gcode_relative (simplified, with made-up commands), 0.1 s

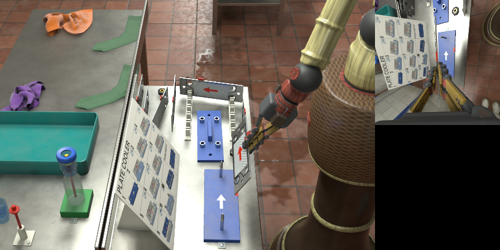R 416 314 1119, 48 2 -88, -87 -6 -48, 4. Base. Camera 467 1456 2160, 9 -76 -65, -99 -10 -1

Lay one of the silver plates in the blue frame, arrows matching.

G91 G1 X6.1 Y0.8 Z-11.1 A0.2 B-4.9 C-0.1 S0.0
